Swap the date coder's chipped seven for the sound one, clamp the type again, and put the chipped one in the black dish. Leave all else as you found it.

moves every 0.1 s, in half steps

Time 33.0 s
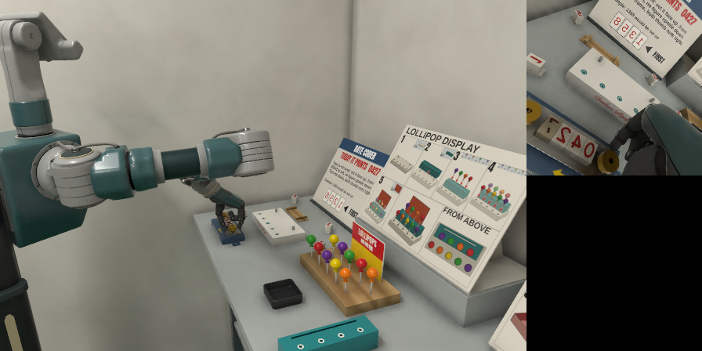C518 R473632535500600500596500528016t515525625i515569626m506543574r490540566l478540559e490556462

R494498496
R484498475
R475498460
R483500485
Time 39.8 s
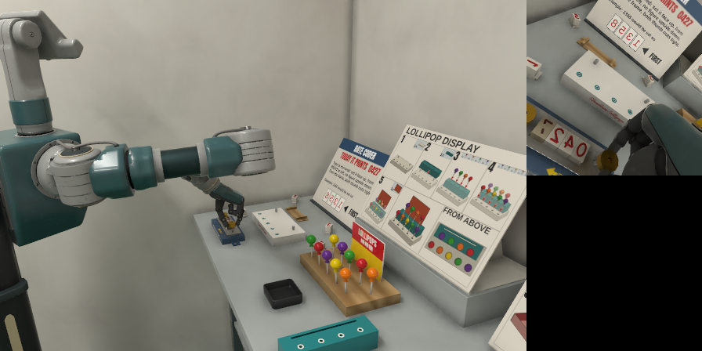C518 R473628533500600500596500528010t515530624i516564625m507545562r490543556l478542551e491555458

R522490422
R526500404
R526504398
R521522417
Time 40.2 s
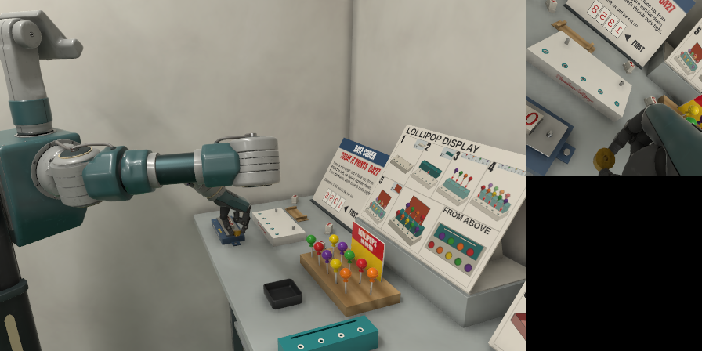C518 R479627513500600500596500529010t515530624i516564625m507545562r490543556l478542551e493555437

R512554451t501509498i501492498e498518452
R504564480t501508498i501493498
R498550496
R498526498
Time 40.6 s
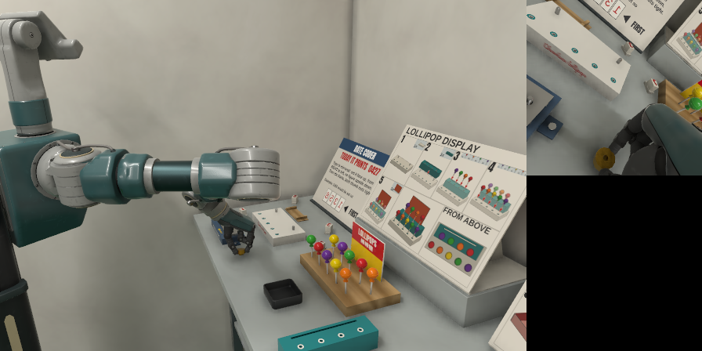C518 R481638507500600500596500529009t515530624i515564625m507545562r490543556l478542551e493559432

R498508498
hold
hold
Rt501505499i501495499
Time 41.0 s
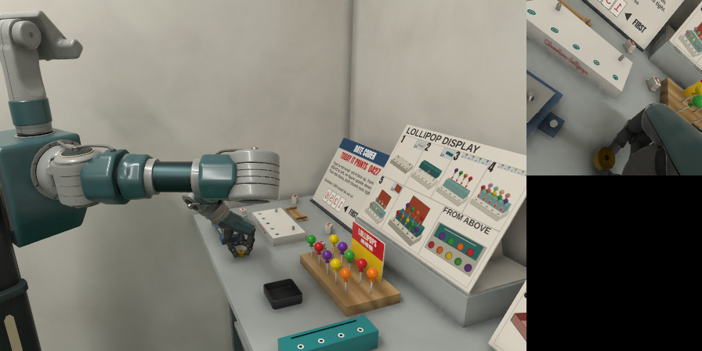C518 R481639506500600500596500528009t516530624i516564625m507545562r490543556l478542551e493560432

Rt500502500i500498500
Rt500499500i500501500
Rt500499500i500501500
Rt500498500i500502500
R496500500t500498500i500502500
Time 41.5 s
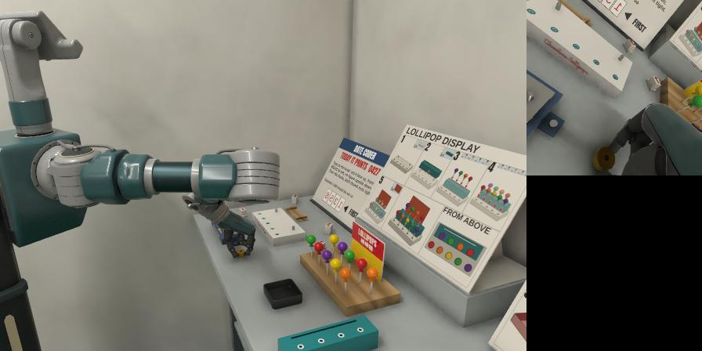C518 R481639506500600500596500528012t516528624i516565625m507545562r490543556l478542551e493560432

hold
Rt500498500i500502500m500499504r500499502l500499501
R498496502t500498500m500499506r500498506l501498505
R498488502i500502500m500500506r500499504l500499504
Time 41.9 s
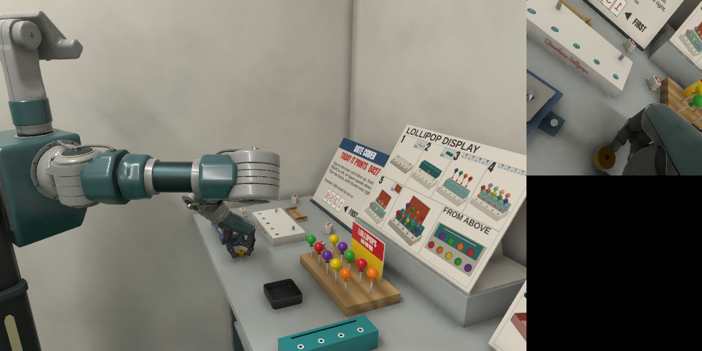C518 R481639506500600500596500528015t515526624i516568625m507544566r490541558l478541553e493560432

R498474502m500500506r500498504l501498504
R496452506m500500502r500499505l501498503
R493436515t500499500m499500502l501499503
R484444543m499500502r500501503
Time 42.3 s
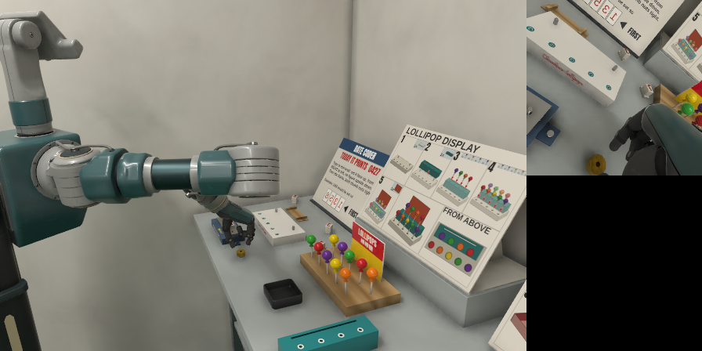C518 R480632507500600500596500528017t515525624i516569625m507544571r490540564l479539557e493556431

R476462572l500500501
R473482590m500500502r500500501l500500501e498482600
R470494592m500500502l500500501
R470498592
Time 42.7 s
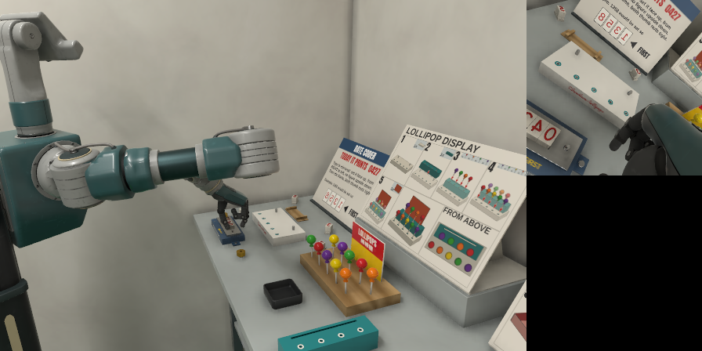C518 R475625526500600500596501529017t515524624i516569625m506544573r490540566l479539559e492552451

R470498592
R470498592
R470498592
R471500590
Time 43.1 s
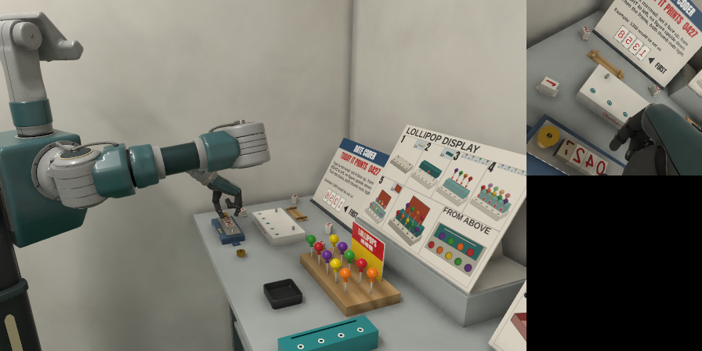C518 R469625546499600499596501528017t515524624i516569625m506544574r490540566l479539559e487553471

R471500586
R476498568
R484498547502500498500
R490498521
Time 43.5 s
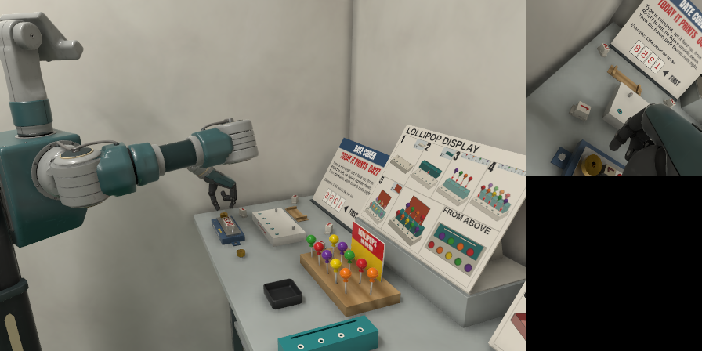C518 R465625561500600500596500528017t515524624i516569625m506544574r490540566l479539559e481555484

hold
hold
hold
R498504500500508500500t500497500i500503500
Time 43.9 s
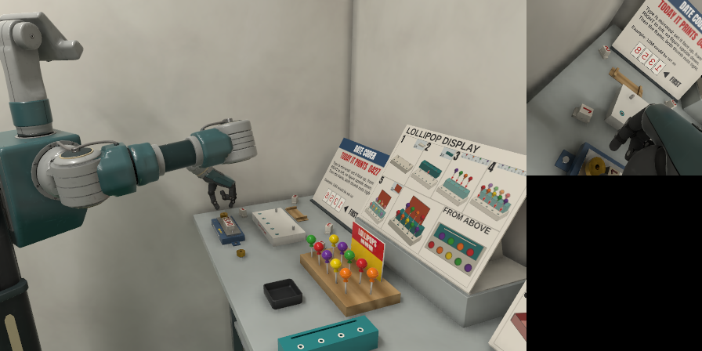C518 R464625561500600500596500528017t515524624i516569625m506544574r490540566l479539559e481555485

R496508500500516500500
R494510500500524500500i499502500
R494512500500530500500
R496514500500532498500
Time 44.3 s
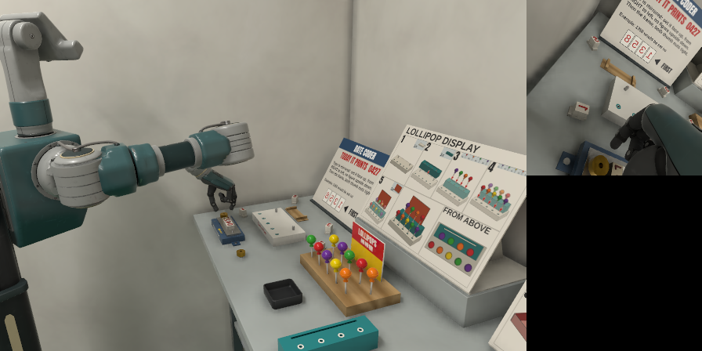C518 R464627562499600500599500512021t515522624i515572625m506544574r490540566l479539559e478557489

R496516498498528498500
R496516498498522500500
R496514500500516500500
R496512502500510500500
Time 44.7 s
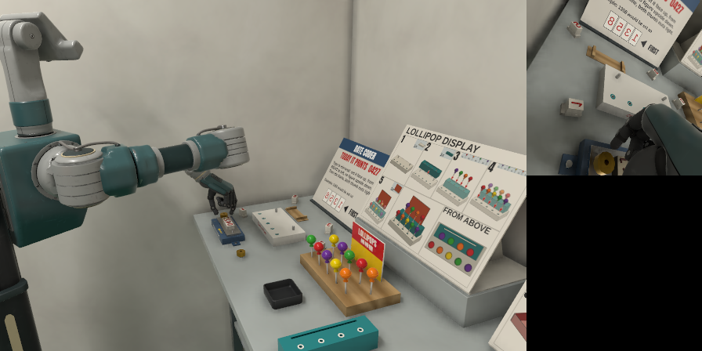C518 R464631561500600500600500494021t515522624i515572625m506544574r490540566l479539559e476560492

R496512502500508500500
R498508500
hold
hold
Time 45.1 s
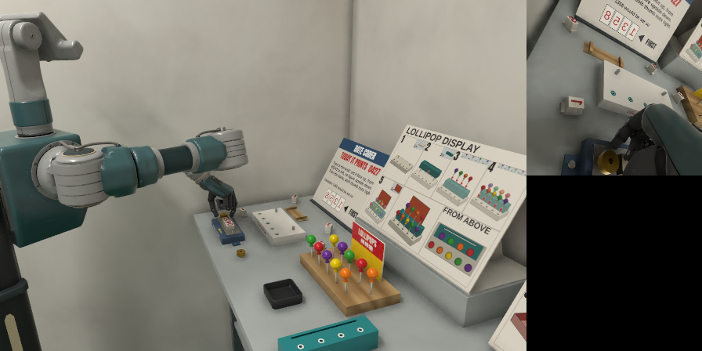C518 R464633561500600500600500491021t515522624i515572625m506544574r490540566l479539559e475562493

hold
Rt500502500i500498500
Rt500504500i500496500
Ri500496500
Rt500503500i500496500
Rt500503500i500496500
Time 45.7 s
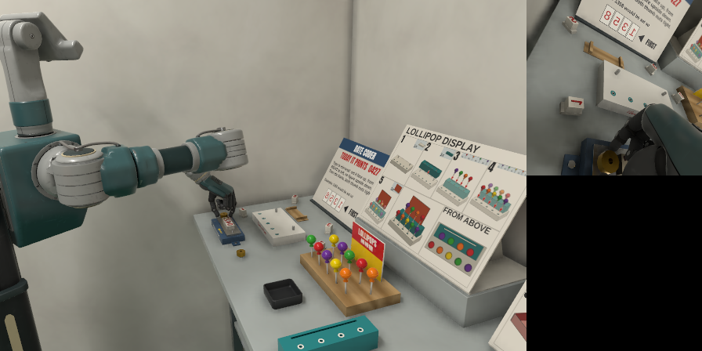C518 R464633562500600500600500491016t515525624i515569625m506544574r490540566l479539559e475562493

Ri500496500
Rt500503500i500495500
Rt500498500i500495500
Rt500505499i500494498
Rt501517495i502483494m500500497r500500498l500501498
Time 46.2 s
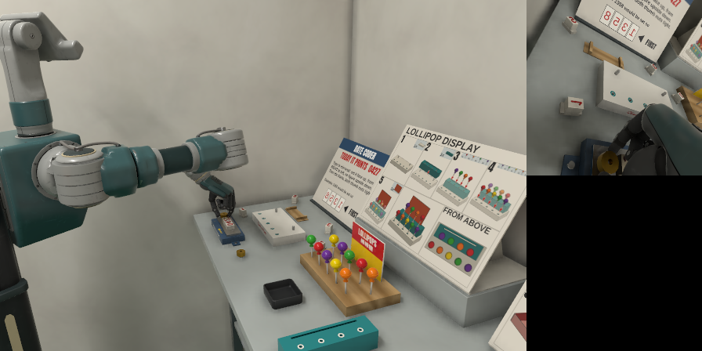C518 R464633562500600500600500491012t515527624i515564625m506544574r490540566l479539559e475562493

Rt503528490i505474488r500500497l501500497
Rt503529489i505472488m500500497r500500497l501501497
R496498500500498500500m500500497r500500497l501501498
R496498500500486500500m500500497r500500497l500500498
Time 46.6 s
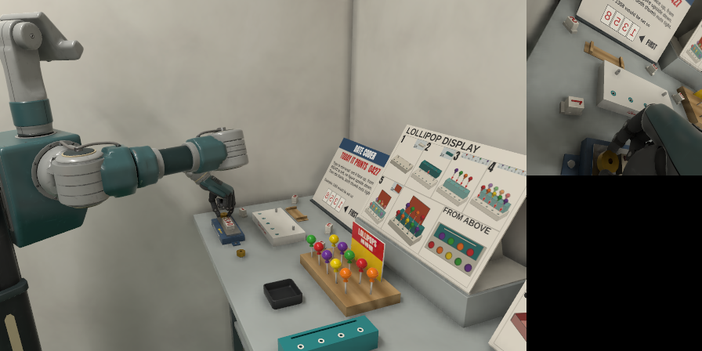C518 R464633561500600500600500493009t515529623i517563625m506544570r490540562l479540556e475562493

R498498500500470500500m500500497r500500497l500500498
R498498500500464500500m500500497r500500497l500500498
R498498500500462500500
R498498500500462500500t504528489i503472487m500500497r500501497l500501498
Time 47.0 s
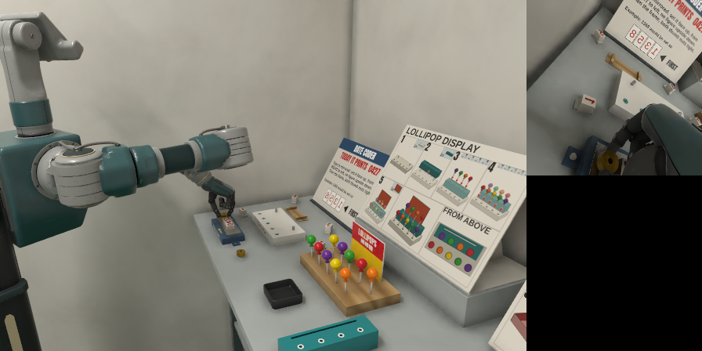C518 R464633561500600499598500519009t515529624i517563625m506544566r490540559l479540553e478559489

R498498500502462500500
R496498500502464500500m500500497l500501498
R496498500500464500500m500501498r499501499l500501499
R496500500500462500500
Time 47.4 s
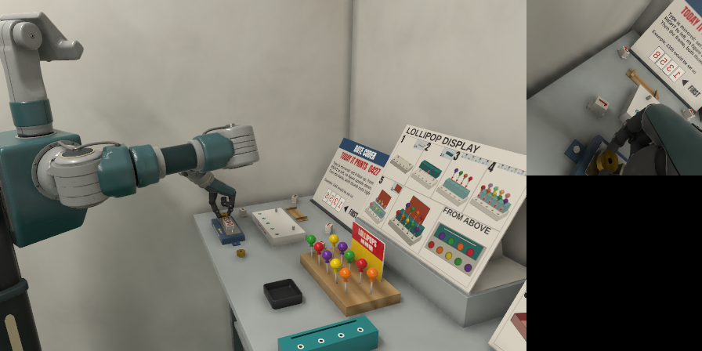C518 R464633561500600500589500545010t515529623i518563625m506545563r490541557l478542551e482558483

R496500500500462500500
R496498500500462500500t504528489r500502499
R498500500500464500500
R496500500500464502500
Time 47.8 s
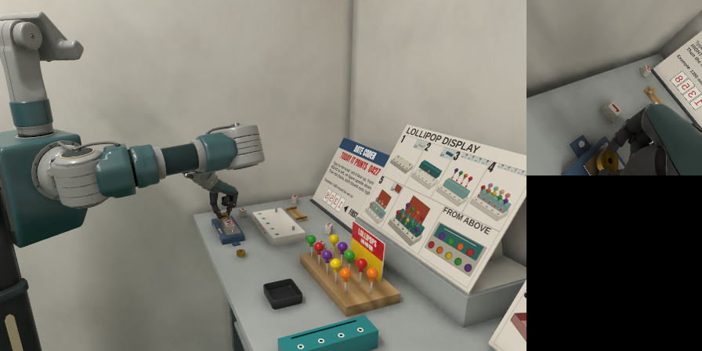C518 R464633562501600500573500568010t515529623i518563625m506545563r490543556l478542551e485556477

R496498500500466502500
R496500500500478500500
hold
hold
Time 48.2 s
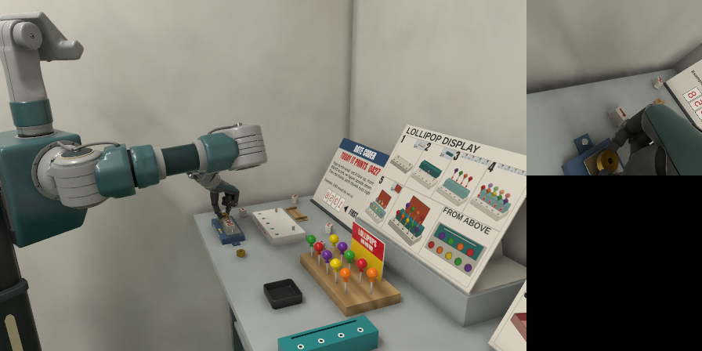C518 R464633562501600500563500577010t516529623i518563625m506545563r490543556l478542551e486556474

R496498500t504522493i502478492
R496496500t501507498i500492498
Rt500499500i499500500
R496496500500506500500t500499500i500501500
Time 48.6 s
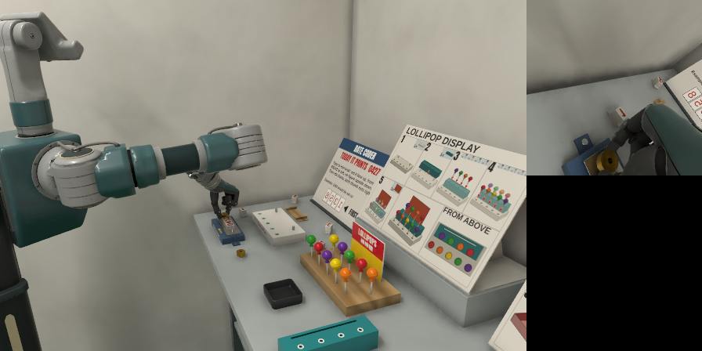C518 R464632562500600500564500577013t515528624i517565626m506545563r490543556l478542551e486556474

R498496500500532500500t500498500i501501500
R498498500500562500500t500498500i501501500
R498500500500578500500t500498500
R500500504500576498500i500501499
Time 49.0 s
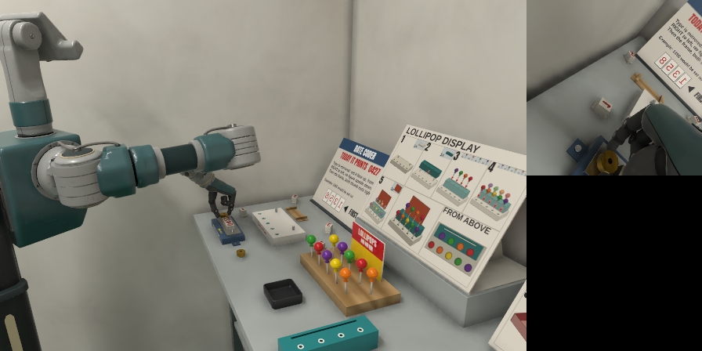C518 R464632562499600500588501548015t515526624i518567626m506545563r490543556l478542551e483557482

R512502523500548498500
R519502536t500499500i499501500m500499504r500499502l500499501
R515502511
R506500476l500500501
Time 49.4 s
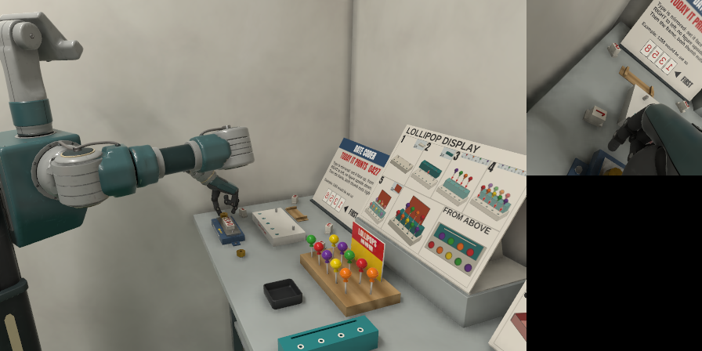C518 R466633566500600500596500529019t516522624i517568625m506544566r490542557l478541552e479559488

R507498460t499504499r500500502l501500502
R509500461t495504499
R487500465t493507499
R458500475t494509499
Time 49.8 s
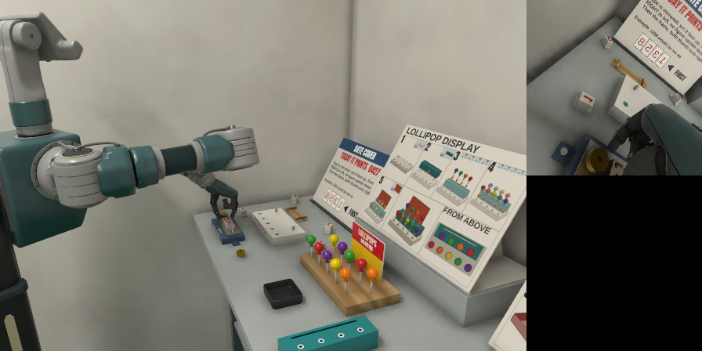C518 R465633558500600501596500529017t515525624i517568625m506544567r490542559l478541554e482559483

R458500501t498503500i499500500m500500502r500499501l500499501
R476500526t501499501i499501500m500500504r500498503
R477498536l500500502
R475500536i501495499r500500502l500500502
